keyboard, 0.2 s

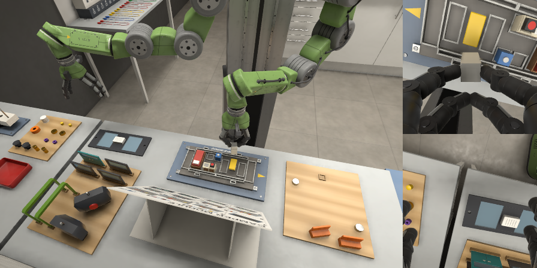R -545 572 779, -1 100 0, 100 1 -1, 126, tips 18 -74 147, 18 74 147, -18 74 147, -18 -74 147. L 83 649 541, 0 100 -1, -100 0 3, 17, tips 18 17 146, 18 -16 146, -18 -5 147, -18 6 146. Base. Camera 776, -5 74 67, 100 6 0

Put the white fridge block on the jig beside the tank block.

L> a45 f1 w8 k1 e8 x14
